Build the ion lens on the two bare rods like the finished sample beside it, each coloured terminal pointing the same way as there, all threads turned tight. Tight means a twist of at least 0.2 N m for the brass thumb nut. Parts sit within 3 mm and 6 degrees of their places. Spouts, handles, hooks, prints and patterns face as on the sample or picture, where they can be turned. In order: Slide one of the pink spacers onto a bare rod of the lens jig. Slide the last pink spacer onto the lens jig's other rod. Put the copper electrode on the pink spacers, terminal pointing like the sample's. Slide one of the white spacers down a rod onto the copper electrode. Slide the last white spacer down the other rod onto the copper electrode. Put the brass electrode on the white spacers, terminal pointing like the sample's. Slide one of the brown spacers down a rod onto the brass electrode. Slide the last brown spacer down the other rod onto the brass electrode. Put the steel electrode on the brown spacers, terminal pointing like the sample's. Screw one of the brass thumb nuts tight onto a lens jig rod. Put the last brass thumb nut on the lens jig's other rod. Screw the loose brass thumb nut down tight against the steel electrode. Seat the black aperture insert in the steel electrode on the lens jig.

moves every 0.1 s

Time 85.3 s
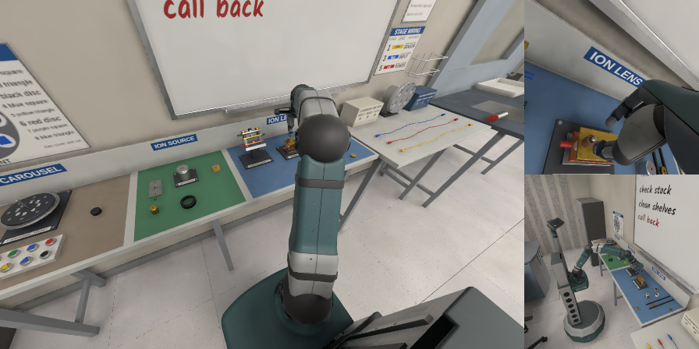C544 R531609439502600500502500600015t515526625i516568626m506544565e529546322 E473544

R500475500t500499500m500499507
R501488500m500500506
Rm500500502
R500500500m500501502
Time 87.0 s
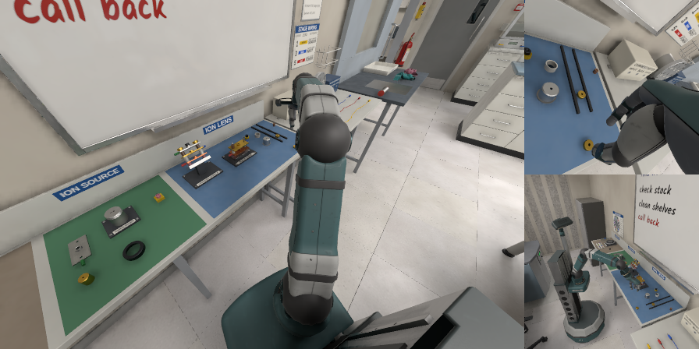C544 R532600439502600500502500600019t515524625i515570626m507544574e527546322 E473544

B500500427
B500500432
B500500440
R499500500 B500500450
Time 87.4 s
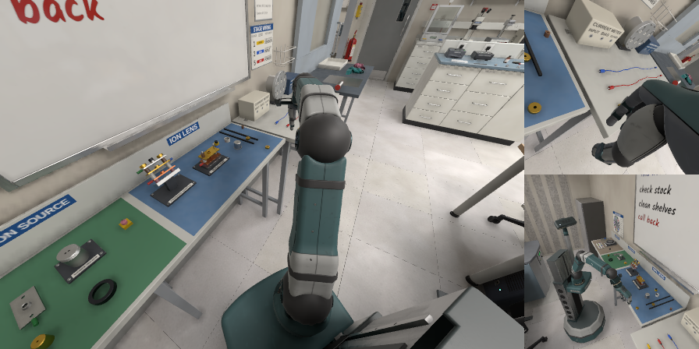C544 R532600439502600500502500600019t515524625i515570626m507544574e528546322 E473544

B500500461
B500500472
R500499500 B500500485
R499499500 B503500496
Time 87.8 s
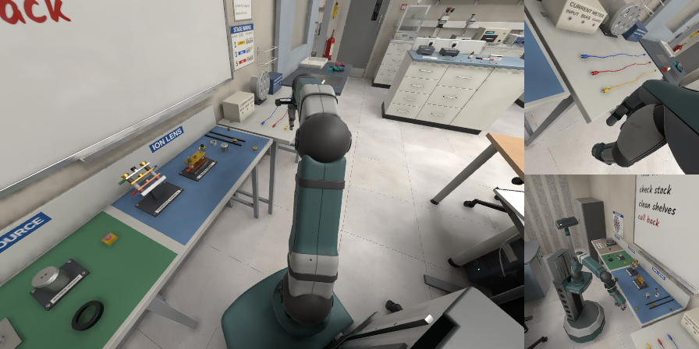C544 R531600440502600500502500600019t515524625i515570626m507544574e529546322 E473544

B514500501
B529500501
R499502502 B542500501
B552500501
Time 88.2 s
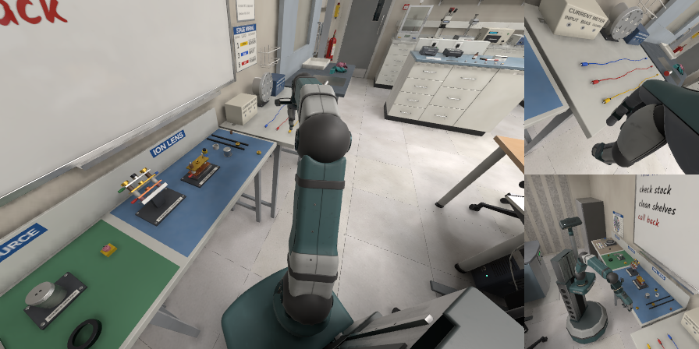C544 R531600439502600500502500600019t515524625i515570626m507544574e530545320 E473544

B558500501
B560500501
B557500501
B550500500
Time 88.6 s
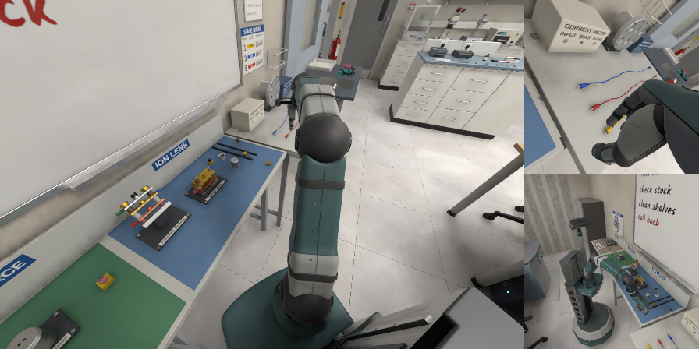C544 R531600439502600500502500600019t515524625i515570626m507544574e530545319 E473544

B539500500
B526500500
hold
hold
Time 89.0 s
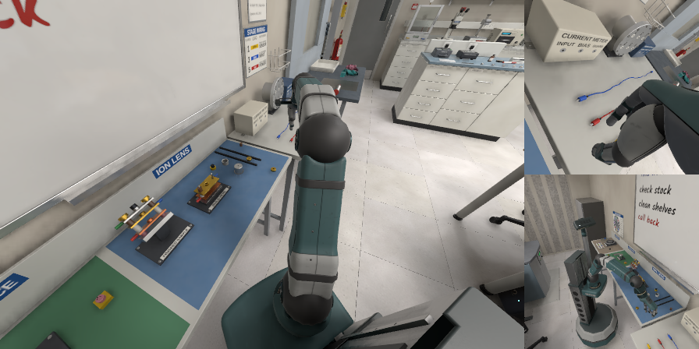C544 R531600439502600500502500600019t515524625i515570626m507544574e529546322 E473544

hold
B501500500 E508502
E530509
E563518
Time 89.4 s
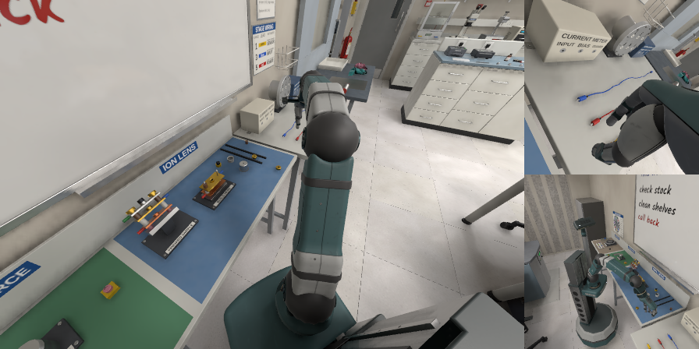C544 R539599438502600500506500600019t515524625i515570626m507544574e532545321 E475544

E597528
E621534
E632537
E625535
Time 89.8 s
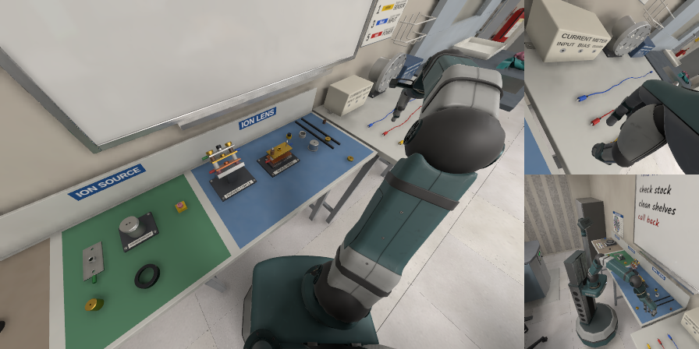C552 R627597403502600499549500587019t515524625i515570626m507544574e569543301 E501552

E603530
E569520
hold
hold
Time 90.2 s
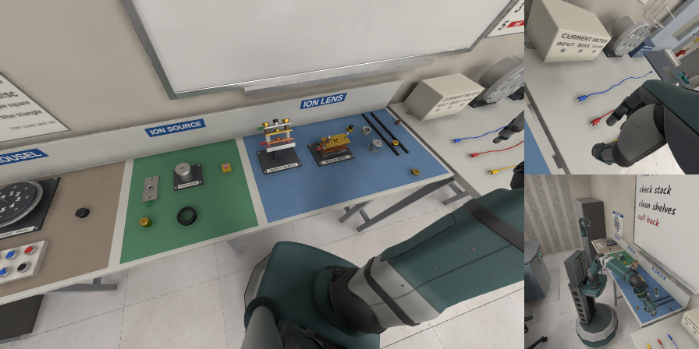C558 R681595349501600499577500564019t515524625i515570626m507544574e590541274 E522558

hold
hold
hold
hold
R495503507500499500500t500498500i500501500
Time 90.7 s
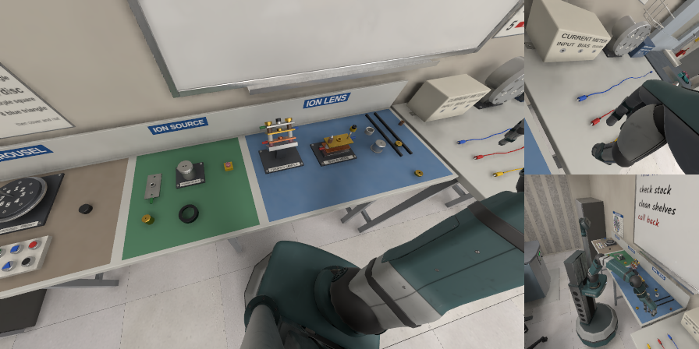C558 R682595347501600499578500563019t515524625i515570626m507544574e590541273 E523558

R488506515501498501500t500490500i500510500
R480510525501496501500
R475512532501495501500
R472514538502495501500
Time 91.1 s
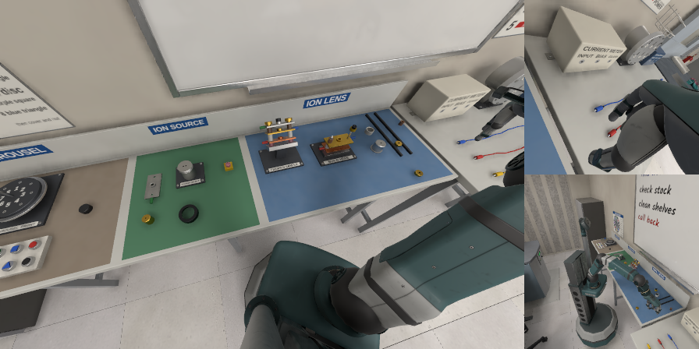C558 R673599358500600500574500567033t514514625i515580626m506544574e589541276 E523558

R471515542502494501500
R470515543502494502500
R471515544502495502500
R472515544502495502500
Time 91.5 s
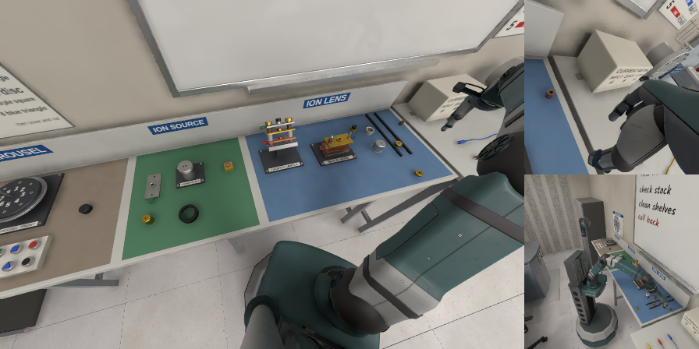C558 R660606376498600502568500573033t515514625i515580626m506544574e587544283 E523558

R474516545501495502500
R477517546502495501500
R480518547502496501500
R486517545502497501500
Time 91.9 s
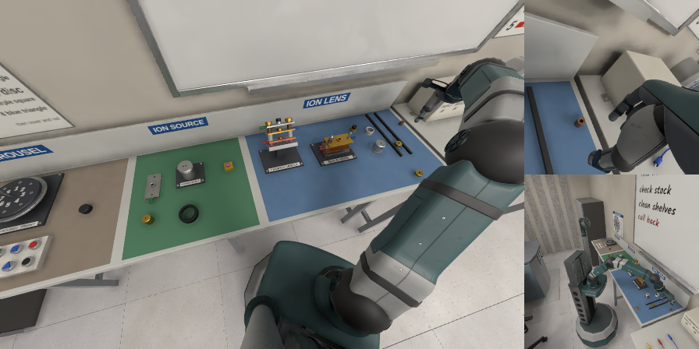C558 R651613395495600504563500578033t515514625i515580626m506544574e588551294 E523558

R493518542501497501500
R499516531
R502513519
R502507508
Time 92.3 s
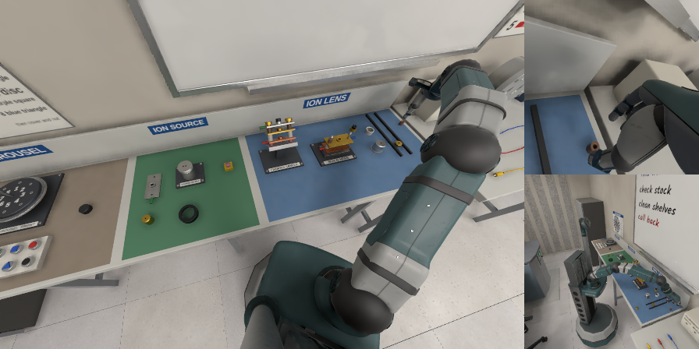C558 R650619406494600504561500579033t515514625i515580626m506544574e591563304 E523558

hold
hold
hold
hold
R501505498t500506500i500495500
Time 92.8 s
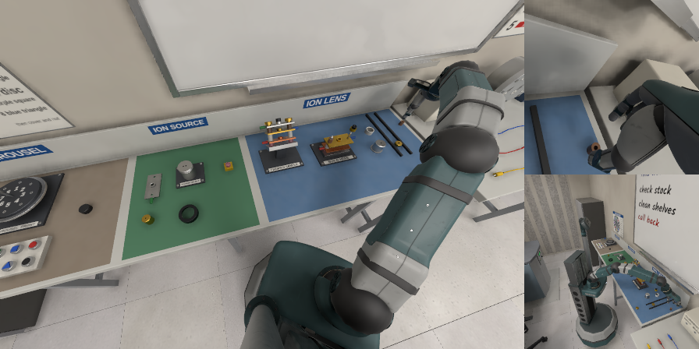C558 R650620407494600504561500579033t515514625i515580626m506544574e591564304 E523558

R503510496
R504516495500501500500t500506500i500495500
R504519496t500505500i500494500
R502520497t500504500i500494500
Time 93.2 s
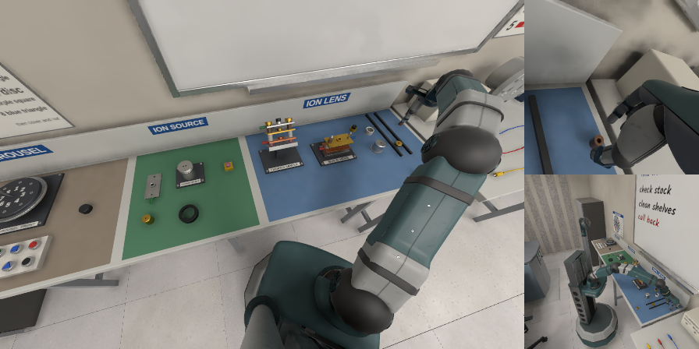C558 R652626405494600505562500578024t515520625i515574626m506544574e592564304 E523558

R501518498t500504500i500494500
R501512499t500505500i500493500
R501507500t500505500i500493500
R500503500t500505500i500493500
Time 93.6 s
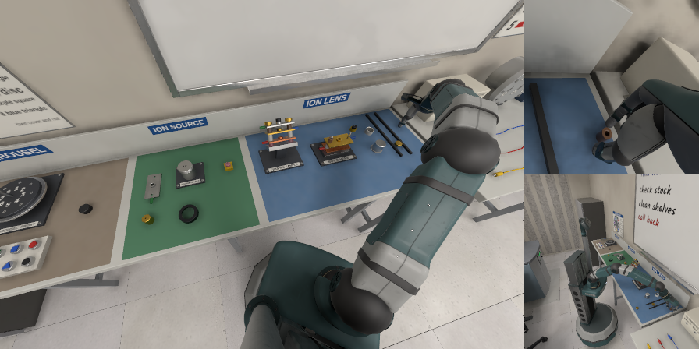C558 R652631405494600504562500578015t515526625i515566626m507544574e592564304 E523558

Rt500506500i500493500
Rt500505500i501493500
Rt500505500i501493500
Ri501494500
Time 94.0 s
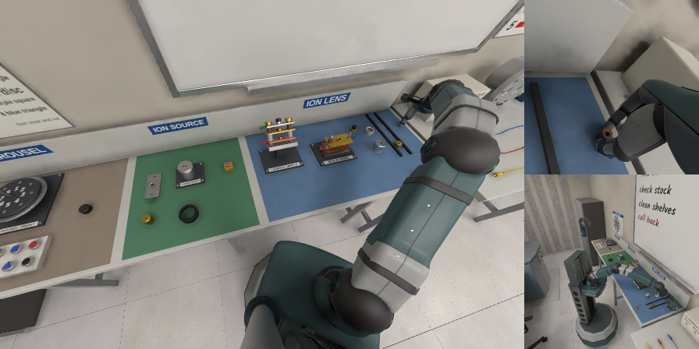C558 R652632405494600505562500578006t515531625i516559626m507544574e592564304 E523558

Rt501505498i501495498
Rt501509497i501491496m500500497
Rt501512496i502489495
Rm500500497
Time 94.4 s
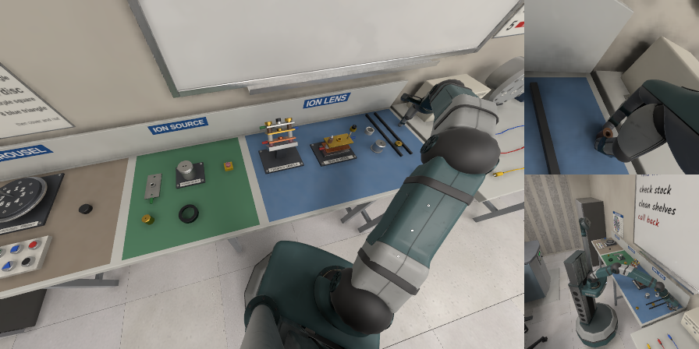C558 R652632405494600504562500578004t515532624i516557626m507544572e592564304 E523558

Rm500500497
Rm500500497
Rm500500497
hold
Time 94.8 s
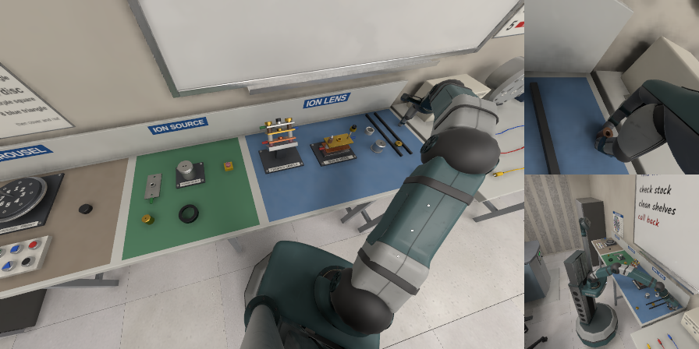C558 R652632405494600504562500578004t515532624i516557625m507544568e592564304 E523558

Rm500500497
R500499500
R499494500
R496488498t501510497m500500497
R486482493500499500500
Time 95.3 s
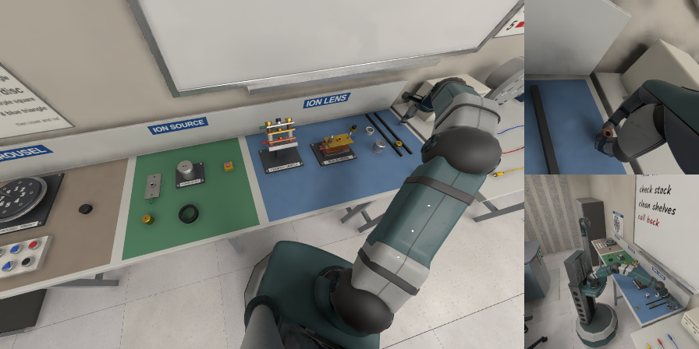C558 R652630405494600505562500578004t515532624i516557625m507544566e592563303 E523558

R474477487500498500500
R462475481500496500500
R454477478500496500500
R451479477499495500500
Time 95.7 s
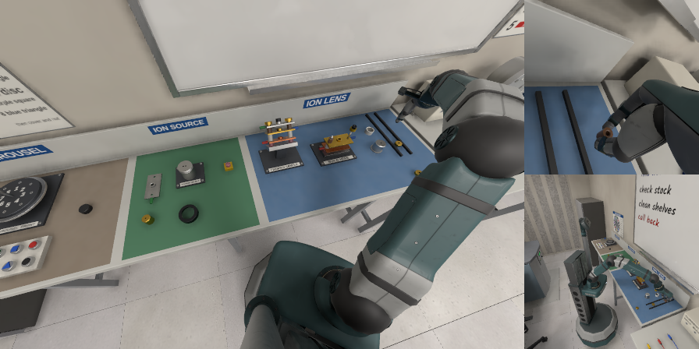C558 R639621398495600505559499581004t516532624i516557625m507544563e582549294 E523558

R450481476499495501500
R449482476499494501500
R448482476499494500500
R449483477499493500500
